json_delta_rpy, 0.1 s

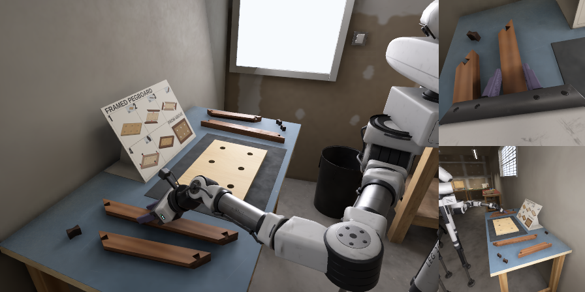R 885 76 836, 79 -14 -59, -18 -98 0, 44. Base. Camera 617 671 1407, 9 -88 -48, -99 -12 3

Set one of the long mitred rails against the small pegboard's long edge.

{"arm": {"position": {"x": -0.8, "y": -0.6, "z": 8.0}, "grip": 0.31}}
